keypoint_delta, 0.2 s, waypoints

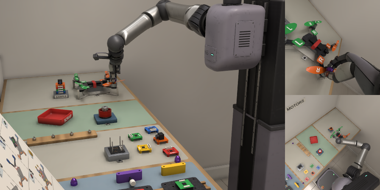R -131 450 1612, 0 100 -1, -9 1 100, 11, tips 14 28 104, 20 51 104, 5 52 105, -8 36 47. Base. Camera 523, 0 31 95, 100 1 0

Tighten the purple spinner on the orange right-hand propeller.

R502498498487500518510499492t500508498i499498500m500493497r500500500 B500500500
